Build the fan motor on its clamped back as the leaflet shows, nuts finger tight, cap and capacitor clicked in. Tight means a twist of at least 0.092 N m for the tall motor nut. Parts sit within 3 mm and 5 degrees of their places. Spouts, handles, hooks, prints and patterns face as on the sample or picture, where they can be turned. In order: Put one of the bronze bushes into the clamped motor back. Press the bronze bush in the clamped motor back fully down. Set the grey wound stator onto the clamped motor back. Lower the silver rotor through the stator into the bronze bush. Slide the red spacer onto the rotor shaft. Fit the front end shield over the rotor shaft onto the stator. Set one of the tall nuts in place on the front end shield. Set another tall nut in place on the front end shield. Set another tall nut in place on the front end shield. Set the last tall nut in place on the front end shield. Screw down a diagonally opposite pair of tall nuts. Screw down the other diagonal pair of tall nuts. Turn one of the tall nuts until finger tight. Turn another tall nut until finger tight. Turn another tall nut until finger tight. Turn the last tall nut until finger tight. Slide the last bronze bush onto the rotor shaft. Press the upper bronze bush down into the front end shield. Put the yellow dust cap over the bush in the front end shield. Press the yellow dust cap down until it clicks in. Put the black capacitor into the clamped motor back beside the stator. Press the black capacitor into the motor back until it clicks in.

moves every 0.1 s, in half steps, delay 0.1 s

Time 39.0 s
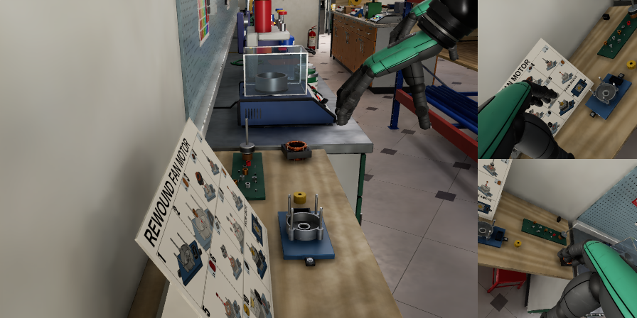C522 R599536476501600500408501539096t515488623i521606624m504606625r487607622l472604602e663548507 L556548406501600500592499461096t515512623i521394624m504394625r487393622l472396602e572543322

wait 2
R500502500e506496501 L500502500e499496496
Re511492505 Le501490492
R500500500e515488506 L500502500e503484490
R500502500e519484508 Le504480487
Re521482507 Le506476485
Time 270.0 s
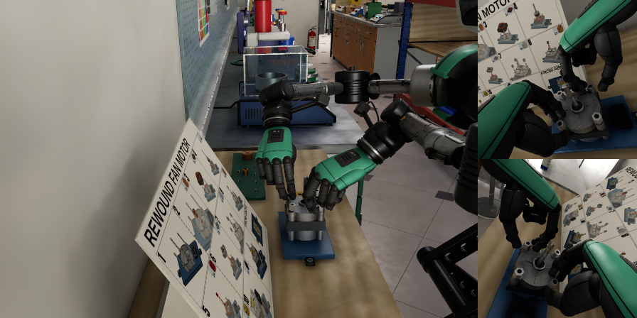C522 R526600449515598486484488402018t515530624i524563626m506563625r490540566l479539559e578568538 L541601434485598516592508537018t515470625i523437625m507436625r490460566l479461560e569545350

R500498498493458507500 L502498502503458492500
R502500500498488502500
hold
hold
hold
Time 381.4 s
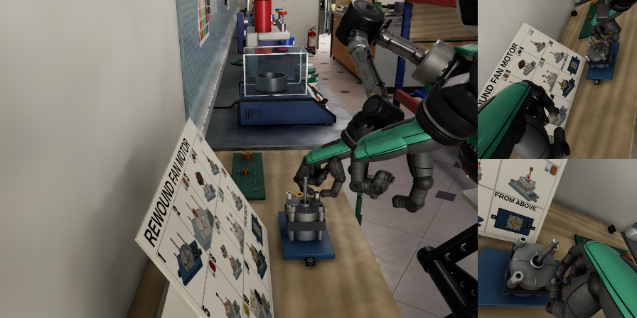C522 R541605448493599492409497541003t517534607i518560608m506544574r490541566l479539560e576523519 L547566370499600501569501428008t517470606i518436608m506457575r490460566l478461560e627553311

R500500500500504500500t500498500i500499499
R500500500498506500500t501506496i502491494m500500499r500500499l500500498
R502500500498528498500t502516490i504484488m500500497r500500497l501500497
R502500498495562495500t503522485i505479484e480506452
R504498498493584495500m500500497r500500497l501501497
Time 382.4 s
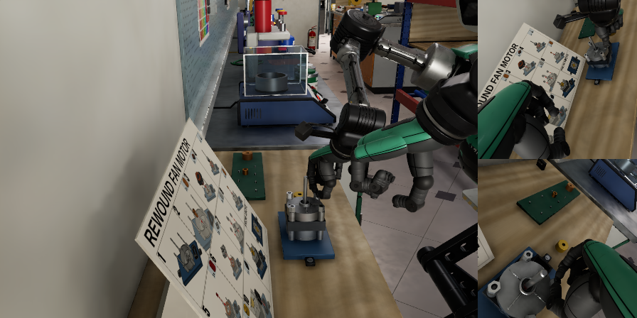C522 R542605448492599492478506597000t518535607i519557608m506544568r490540561l479539555e569528503 L547566370499600500569501428008t517470606i518436608m506457575r490460566l478461560e627553311

R500500498m500500497r500501497l500501498
hold
Rm500501498l500501499
Rt501513493i502487493m500500499
Rt500499500i500499500m500500501r500499501l500499501
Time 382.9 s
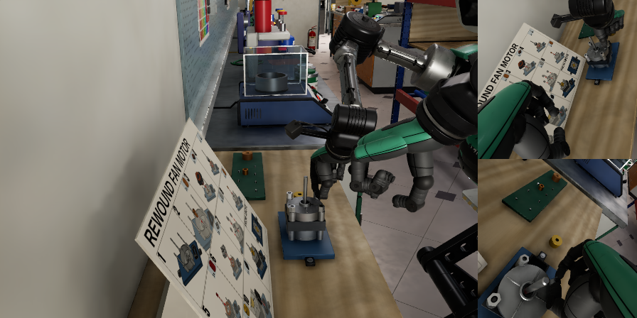C522 R542605448492599492494507600000t518535607i519558608m506544564r490541557l479541552e568529502 L547566370499600501569501428008t517470606i518436608m506457575r490460566l478461560e627553311

R500500498500496502500i499501500
R498502498500490502500t500497500i497502499
R500502500502472502500i499502499
R500500502504444503500t500497500i499502500
R500498502507424505500t500497500i499505500m500499504r500500502l501500502
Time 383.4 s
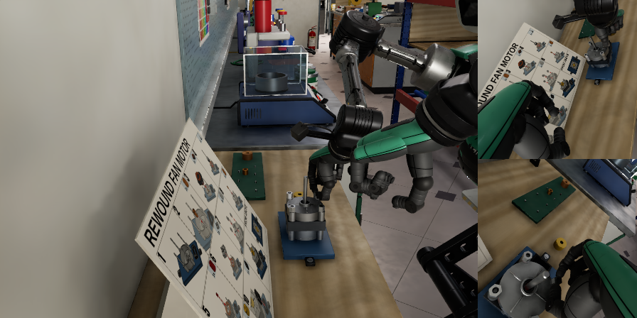C522 R542605448492599492479506598004t518533606i518560608m506544565r490540558l478540553e569528502 L546566370499600501569501428008t517470606i518436608m506457575r490460566l478461560e627553311

R499498504507416505500m500500506l501499503
R499498504507416505500i500503500m500500506r500501504l501500505e520482548
R498498502507418505500i500500499m500500505r500500504l500500504
R500498500505436505500i500499500m500500502r500499503
R500500500502468504500m500500502r500499503l500500502
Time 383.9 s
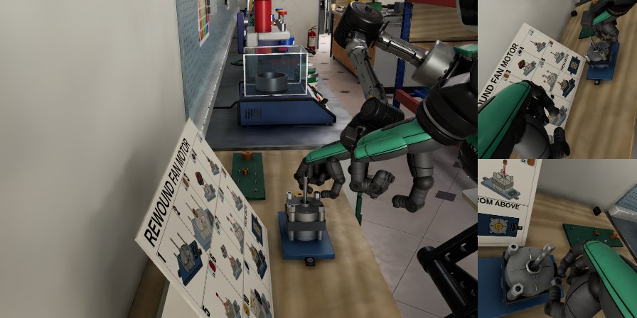C522 R541605448493599492417499556008t518530606i518564608m506543572r490540563l479539558e573524514 L547566370499600501569501428008t517470606i518436608m506457575r490460566l478461560e627553311

R500500500
Rm500500502
Rr500501501
Rt500505500i501495500
R500498502500502500500
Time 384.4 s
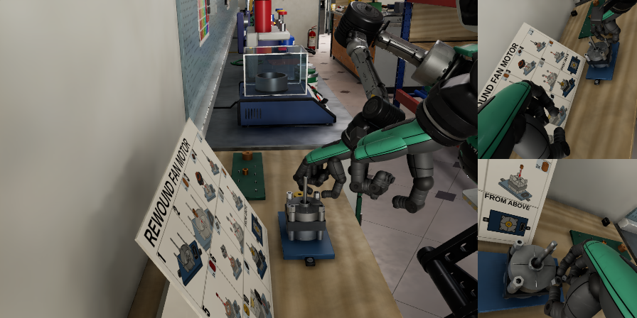C522 R541605448492599492413497549008t518530607i518564608m506543574r490540565l479539559e574524517 L547566369499600501569501428008t517470606i518436608m506457575r490460566l478461560e627553311

Ri501495500
R500500500500502500500i500494500
R500500500500504498500t500497500i500497500
R500500500500506498500t500506496i501492495m500500498r500500499l500500499e501492492
R502500500498524498500t502516490i504484488m500500497r500500497l500500497
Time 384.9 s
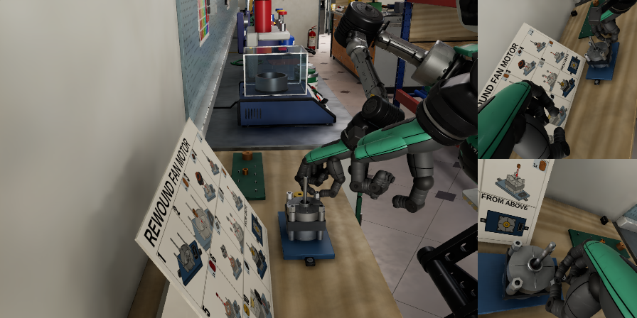C522 R541604448493599492414498552003t518533607i518558609m506543574r490540566l479539559e574524517 L547566370499600501569501428008t517470606i518436608m506457575r490460566l478461560e627553311

R504500498494556497500t503522485i505479483m500500497l501500497
R504500498493578495500t503521486i505479484m500500497r500500497
R503500496493584495500t502523485i505477483m500500497r500500497l501501498e479518446
R501500496493584495500t502523485m500500497l500500498
R501500496493584495500m500500497r500500497l500500498e485520462
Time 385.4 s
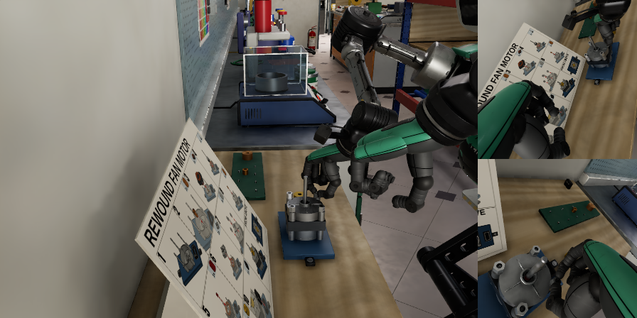C522 R542605448492599492458504590000t518535606i519558608m506543569r491540561l479540556e570526507 L547566370499600500569501428008t517470606i518436608m506457575r490460566l478461560e627553311

R499500496493566495500m500500497r500500497l500500498
R500500498496534497500
Rm500500497r499501498l500501498
R500502498500500500500
hold
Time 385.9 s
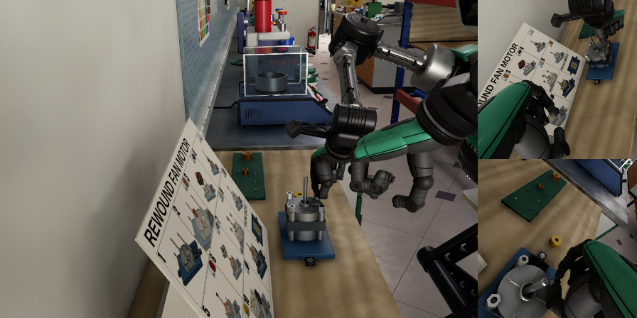C522 R542604448492599492495507600000t518535607i519558608m506543566r490540558l479540553e568530502 L547566370499600501569501428008t517470606i518436608m506457575r490460566l478461560e627553311

Rt503523484m500501498r500501499l500501499
Rt501512493i502487493m500501499
Rt499500500i500499500m500500501r500500501l500500501
R498502498500496500500t500499500i500501500r500499501l500499501
R498502498500490500500t500498500i499502500
R500500500502468502500t500497500i499502500
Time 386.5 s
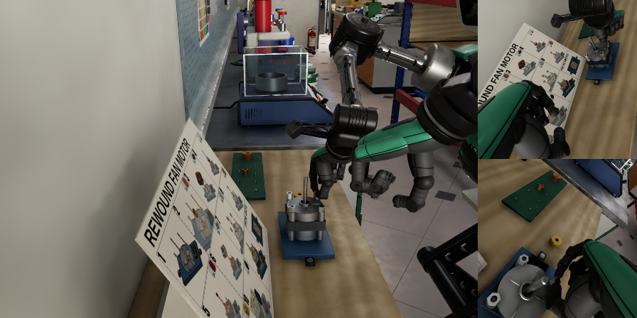C522 R542604448492599493494507600001t518535607i519558609m506544565r490541558l478541552e568530502 L547566370499600501569501428008t517470606i518436608m506457575r490460566l478461560e627553311

R498498502505436505500t500497501i499503500e511482523
R499498504507412507500t500496500i499505499m500500503r500500502l501500502
R501498504507404507500i499504499m500500506r500500504l501499504e522474550
R500500502507404507500t499499499i499502499m500500506r500499504l500499503
R498498502509406507500m500500506r500498503
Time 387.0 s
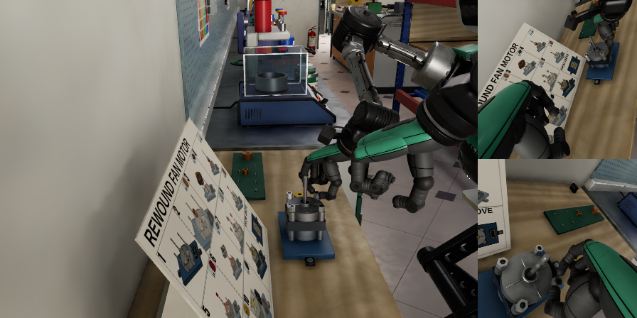C522 R541605448493599492438502578008t518530607i518564608m506543568r490540560l479540554e571525510 L547566370499600501569501428008t517470606i518436608m506457575r490460566l478461560e627553311

R498500502507426505500i500499500r500500502l500500502
R500498500502464504500r500500502
R500500500
R500500500500500500500r500500502l501500502
R500500500m500500501
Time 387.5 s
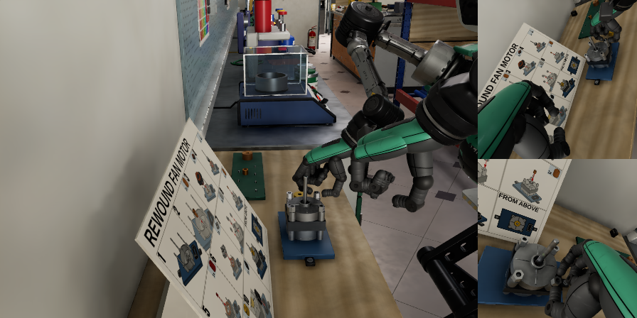C522 R541604448492599492407496537008t517530606i518564608m506543573r490540564l478539557e576524521 L547566370499600501569501428008t517470606i518436608m506457575r490460566l478461560e627553310

hold
Rt500505500i500495500r500501501l500500501
R500500500500502500500
Re501494496
Ri500495500
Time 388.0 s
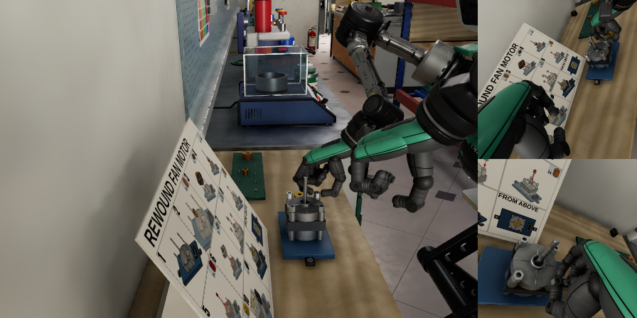C522 R541605448493599492407496537003t517534606i518561608m506543574r490540566l479539559e576524521 L547566370499600501569501428008t517470606i518436608m506457575r490460566l478461560e627553310

R500498500500504500500t500497500i500499500
R500498500500506498500t501506496i502492495m500501499r500500499l500500499
R502500500498528496500t503516491i504484489m500500497r500500497l500500497
R502500500494564497500t503522486i505479484l501500497e480504450
R504500498493588495500m500500497r500500497
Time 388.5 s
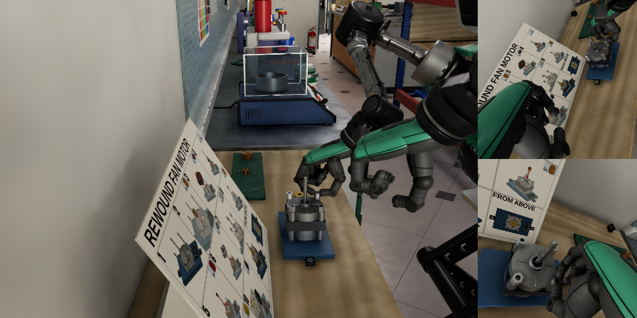C522 R541605448493599492411498546001t517535605i519558608m506544573r490540565l478539559e575524518 L547566370499600501569501428008t517470606i518436608m506457575r490460566l478461560e627553311

R504500498493596493500t503523485i505477484m500500497r500500497l501501498e476514439
R504500498491598493500m500500497l501500498
R501500496491598493500m500500497r500500497l500500498
R501502496493576495500i505477483m500500497r500500497l500500498
R502502498498536496500
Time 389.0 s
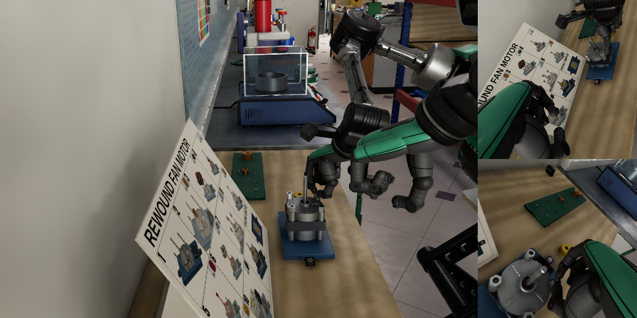C522 R541604448492599492478506597000t516535607i519558608m506543568r490540561l479540555e569529504 L546566370499600501569501428008t517470606i518436608m506457575r490460566l478461560e627553311

Rt506523483m500500497r500501497l500501498
hold
R502502500500500500500
Rt503513492i502487492
R502502498t499500500i500499500m500500501r500499501l500500501
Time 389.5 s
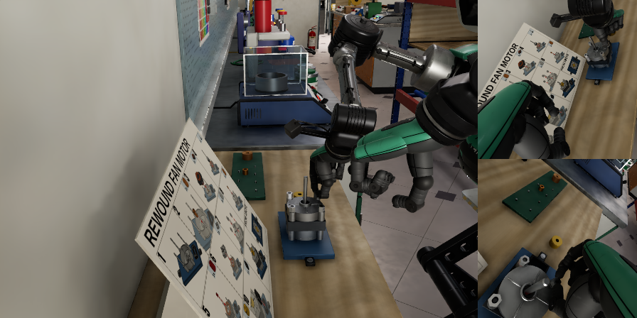C522 R541604448492599493494507600000t515535607i519558608m506543565r491541557l479541552e568530502 L547566370499600501569501428008t517470606i518436608m506457575r490460566l478461560e627553311

Rt499499500i499501500
Rt499498500i498502500
Rt500497500i499502500
Rt500496500i500503500
Rt501496500i499505499m500500504r500500502l500499502
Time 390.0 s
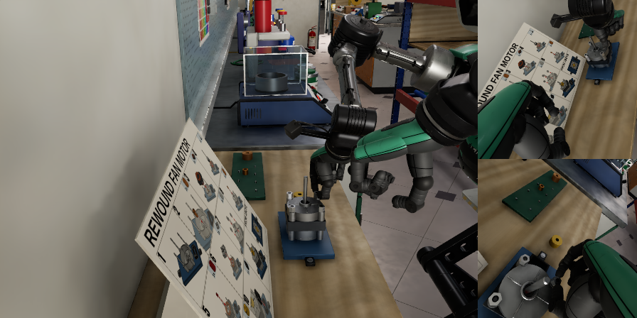C522 R542604448492599493494507600003t515534607i519560609m506543565r491540558l478541553e568530502 L546566370499600501569501428008t517470606i518436608m506457575r490460566l478461560e627553311

Rt502497500m500500506l500499504
Ri499502499m500500506r499501504
Rt502500500i500499500m500500505r500500504l501499504
Rr500500504
Rr500500502l500500502
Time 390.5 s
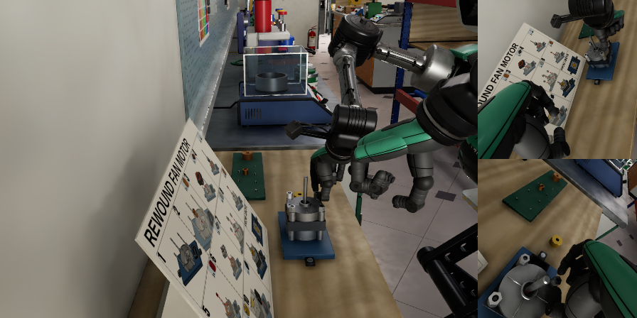C522 R542605448492599493494507600009t517530607i518565608m506543572r490540562l478539557e568530502 L547566370499600501569501428008t517470606i518436608m506457575r490460566l478461560e627553311

R500492502r500500502l500500501 L499504508500492500500
R501480504 L497510523500480498500
R501474510500492500500m500500501r500500502e514472512 L496516535502470498500
R503476522500478500500e523456521 L497520541502464500500
R504478532500468500500e525462535 L497522543502462500500
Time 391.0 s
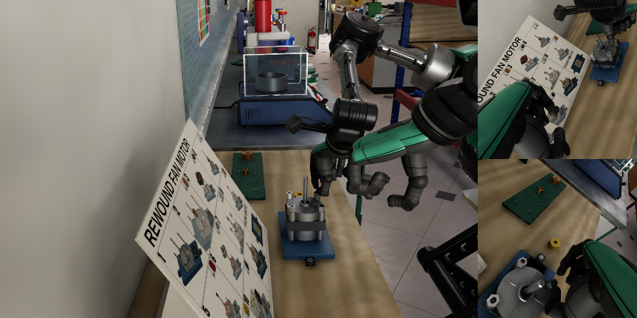C522 R542602448492599492493507600008t517530607i518564608m506543574r490540565l479539559e569528503 L546568373500600501576500435008t517470606i518436608m506457575r490460566l478461560e626553311

R505476536502464498500e524472547 L497520543502462498500
R505480538502462498500e523484552 L495522543502462498500
R503478538502462500500e525488557 L493520541500462500500
R505478538502462500500e530488559 L495522541500462500500
R505478538502462498500 L497522543502462498500e440502518
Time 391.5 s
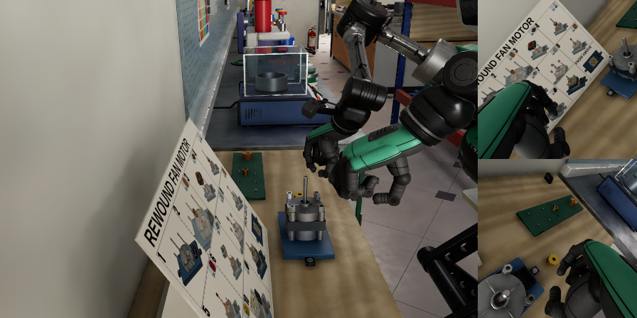C522 R543596457496599491463507593008t517530607i518564608m506543574r490540566l479539559e576521516 L545574384501600502594500465008t517470606i518436608m506457575r490460566l478461560e617555312

R505478538504462498500 L497520543504462499500
R505478538504462499500 L495520541502462500500
R505480538502462500500 L495522541502462498500
R505480538502462500500 L495522543502462500500
R505480538502462500500e543524567 L495522543502462500500
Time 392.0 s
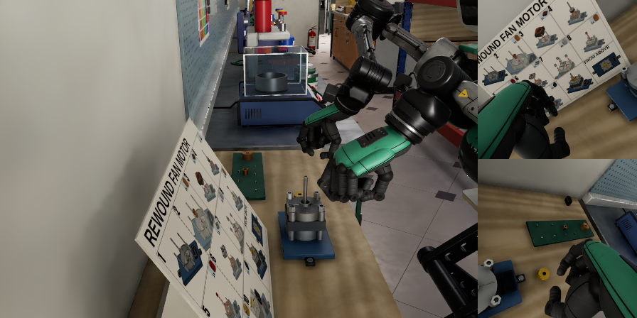C522 R544590467499600492433505574008t517530607i518564608m506543574r490540566l479539559e585520533 L544580395501600504600499500008t517470606i518436608m506457575r490460566l478461560e599556319

R505478538502462500500 L497520543502462500500
R505478540502462500500 L497520541502462500500e434496555
R505478538502462500500 L495520541502462500500e443474556
R507480537502462500500 L495520543502462500500e448464553
R507480537502460500500 L497520543502462500500e452462554
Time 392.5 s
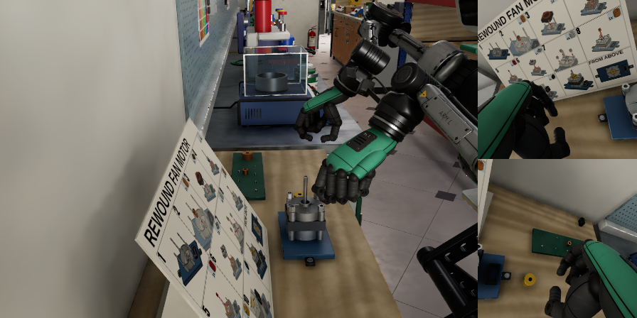C522 R545584478502600494409504542008t517530607i518564608m506543574r490540566l479539559e599527550 L543586408499600506593498538008t517470606i518436608m506457575r490460566l478461560e582555332

R505478538502460500500 L497522543502462500500e457462558
R505480538502462500500 L495522541502462500500e461462561
R505480538502462502500 L495520541504462499500e468460563
R507480537502462502500 L497520543504462501500e472458566
R507478537502462500500 L497520543502462502500e475462572
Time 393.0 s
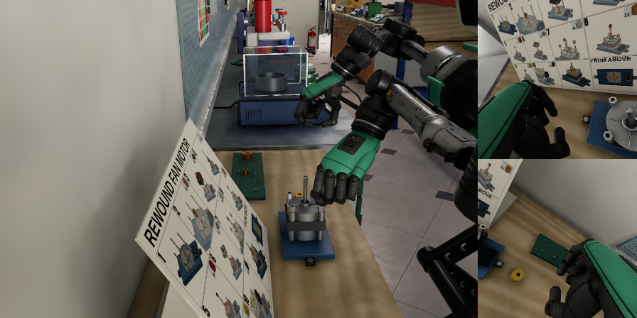C522 R547579488503600496400503507008t517530607i518564608m506543574r490540566l479539559e614538562 L542592419497600507573497568008t517470606i518436608m506457575r490460566l478461560e570545348

R507478537502460500500 L497520543502462500500e479464573
R505478538500460502500 L495520541502462500500e485466568
R505480538500462502500 L495520541502462502500e486476568
R507478537502462500500 L498520534502470502500e489486558
R507480537502460500500 L499524522502480500500e495492537
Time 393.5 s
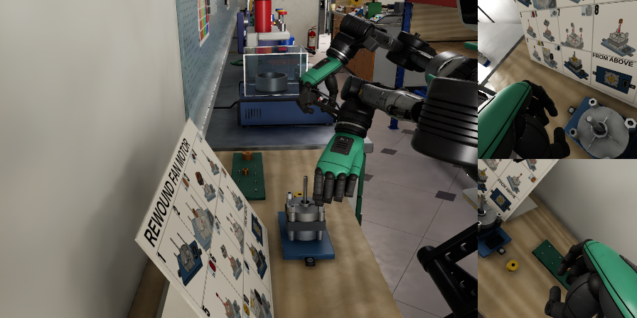C522 R548573498502600498404501471008t517530607i518564608m506543574r490540566l479539559e626548566 L541598430494600506545497589008t517470606i518436608m506457575r490460566l478461560e565536367

R505478538500460502500 L497518510502490500500e497498523
R505476536500460502500 Le499498508
R507482535502462500500
R504480534500466502500 L500498500500500500500
R503486524500474502500
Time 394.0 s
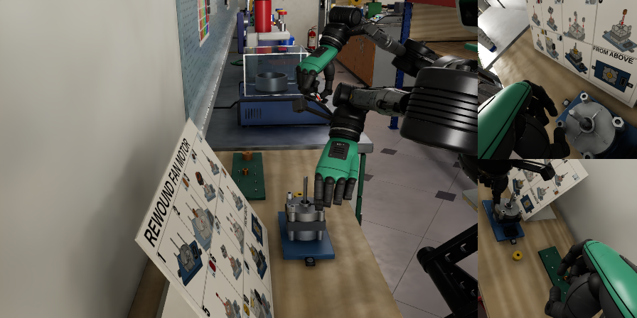C522 R550568508501600500421501439008t517530607i518564608m506543574r490540566l479539559e630553567 L540602434493600507536496593008t517470606i518436608m506457575r490460566l478461560e564535373

R503494512
R502498502 L502500500
hold
hold
hold
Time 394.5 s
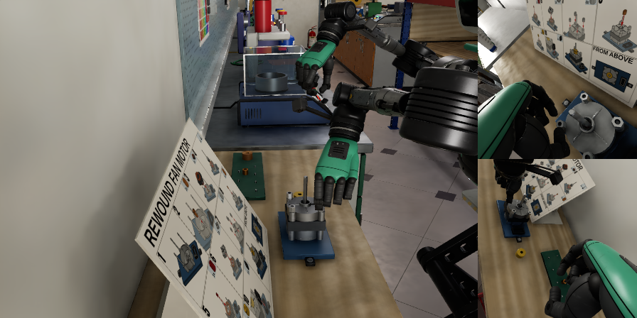C522 R550566512500600500428500431008t517530607i518564608m506543574r490540566l479539559e631554567 L540602434493600506536497593008t517470606i518436608m506457575r490460566l478461560e564535373

L500506500e500492502
L502512498e502492504
L502514498e502492504
L502516500e503490506
hold
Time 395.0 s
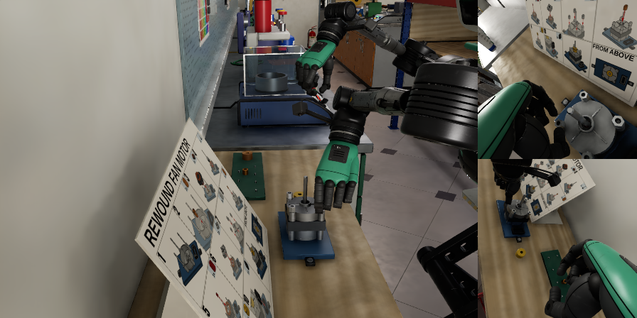C522 R550566512500600500428500431008t517530607i518564608m506543574r490540566l479539559e631553567 L541604433493600506536497593008t517470606i518436608m506457575r490460566l478461560e565534373

L500502500
hold
hold
Lt500497500i500502500
Lt500495500i500505500e504486503
L500500500500502500500
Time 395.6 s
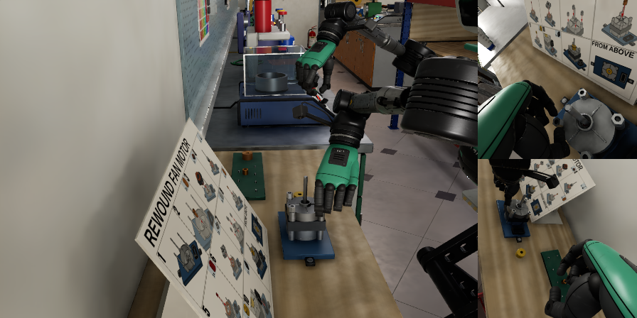C522 R550566512500600500428500431008t517530607i518564608m506543574r490540566l479539559e631554567 L541605434493600506536497593008t517470606i518436608m506457575r490460566l478461560e565533374

Li500505500e507480505
L500500500500504500500t500503500i500505500
L500498498498514502500i500501500
L500500498497542504500t502493495i502508495m500500498r500500499l501500498
L500498498495572505500t502482490i503516489m500500497r500500497l501500497
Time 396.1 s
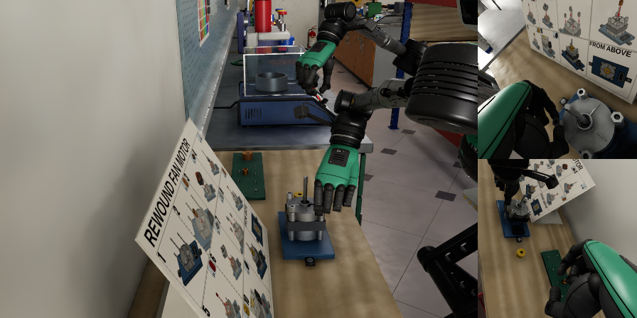C522 R550566512500600500428500431008t517530607i518564608m506543574r490540566l479539559e631553567 L541605433493600506541497591003t517468607i518442608m506457575r490460566l478461560e566529375

L500498498495586507500t503477485i505521484m500500497
L500498498493588507500t503479487i504520485m500500497r500500497l501500497
L498498498493588507500t504477486i504522484m500500497r500500497
L498498498493588507500m500500497l501500497
L498498498493588507500i505523483m500500497r500500497e538502417
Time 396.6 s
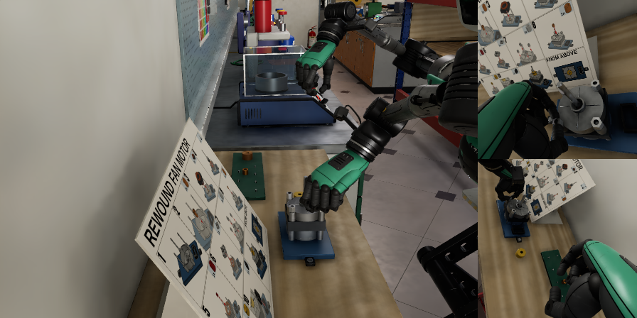C522 R550566512501600500428500431008t517530607i518564608m506543574r490540566l479539559e631553567 L540605433492599507589504546001t517465606i519442608m506457571r490460563l479461556e571527360

L498500498495582507500t503478485m500500497l500500498
L500500498497552504500i506523482m500500497r500499497l500500498
L500500500498520502500
L500500500m500500497r500499498l500499498
hold
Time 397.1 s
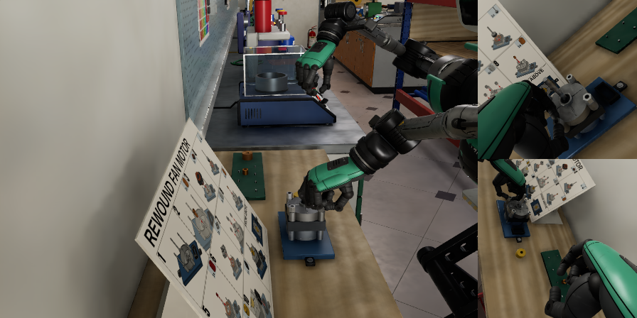C522 R550566512501600500428500431008t517530607i518564608m506543574r490540566l479539559e631553567 L540605433492599507598509483000t518465606i518442609m506456566r490460558l479461553e578529345

Lt501483489i504519487
Lt500494497i501507496m500500501l500500501
L500500500500498500500t500501500i500499500m500500502r500500501l500501501
L500500500502494500500t500502500
L502500500502482500500t500502500i500498500e492494517
